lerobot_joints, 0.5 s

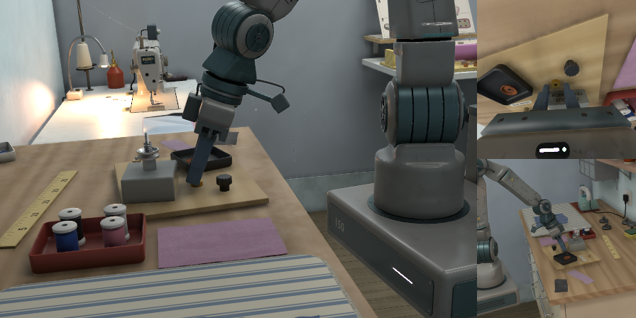R joints 114 4 113 139 -24 23 34, 431 -37 33, 36 -10 -93, 27 96 0, 28. Torso joints 442. Camera 609 788 310, -27 -91 -30, -95 30 -5
{"j1.pos": 114.4, "j2.pos": 4.0, "j3.pos": 113.4, "j4.pos": 139.0, "j5.pos": -23.6, "j6.pos": 23.1, "j7.pos": 34.3, "grip.pos": 26, "t1.pos": 441.9}

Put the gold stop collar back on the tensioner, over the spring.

{"j1.pos": 113.0, "j2.pos": 2.2, "j3.pos": 111.1, "j4.pos": 139.4, "j5.pos": -20.0, "j6.pos": 21.3, "j7.pos": 30.8, "grip.pos": 26, "t1.pos": 441.9}
